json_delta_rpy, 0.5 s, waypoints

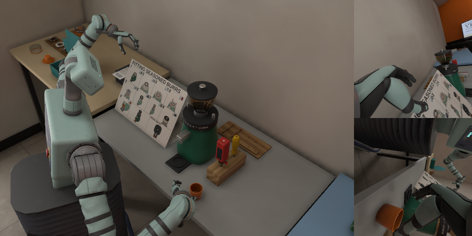R 426 -278 85, 70 31 -64, -41 91 0, 79, tips 13 -7 104, 18 85 106, 3 85 106. L 401 406 371, 14 -60 -79, -89 27 -36, 49, tips 13 -8 105, 18 -70 106, 3 -70 105. Base. Camera 84 -1029 1193, 28 70 -66, 93 -36 1

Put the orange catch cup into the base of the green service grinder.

{"right": {"position": {"x": 14.8, "y": 5.0, "z": -12.6}, "rotation": {"roll": -0.5, "pitch": 0.1, "yaw": 0.0}, "thumb": {"thumb_x": 0.1, "thumb_y": 0.0, "thumb_z": 0.2}, "index": {"index_x": -0.1, "index_y": 0.0, "index_z": 0.1}, "middle": {"middle_x": 0.0, "middle_y": 0.2, "middle_z": 0.0}}, "left": {"position": {"x": -0.1, "y": -0.1, "z": 0.1}, "thumb": {"thumb_x": 0.0, "thumb_y": -0.1, "thumb_z": 0.0}, "index": {"index_x": 0.0, "index_y": -0.2, "index_z": 0.0}, "middle": {"middle_x": 0.0, "middle_y": -0.2, "middle_z": 0.0}}}
